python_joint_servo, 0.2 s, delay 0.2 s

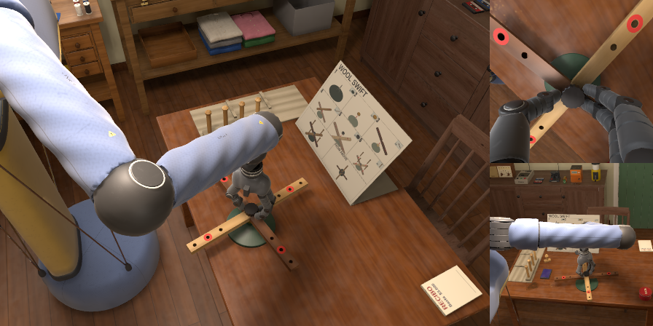R joints 59 66 -89 104 -66 -19 162, 589 -480 863, 0 -1 -100, 79 -61 0, 36, tips 0 -29 176, 15 30 179, -15 29 178. Torso joints 928. Base. Camera 338 -1143 1917, 21 61 -77, 95 -32 1
arm.servo_j([1.028, 1.151, -1.553, 1.823, -1.156, -0.334, 2.831])
arm.gripper.move(0.036)
arm.move_thumb(0.000, -0.029, 0.176)
arm.move_index(0.015, 0.030, 0.179)
arm.move_middle(-0.015, 0.029, 0.178)
torso.move(0.928)
base.move(0.000, 0.000, 0.000)

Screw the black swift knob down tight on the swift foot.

arm.servo_j([1.068, 1.154, -1.608, 1.827, -1.130, -0.326, 2.117])
arm.gripper.move(0.049)
arm.move_thumb(0.000, -0.036, 0.176)
arm.move_index(0.015, 0.035, 0.179)
arm.move_middle(-0.015, 0.036, 0.178)
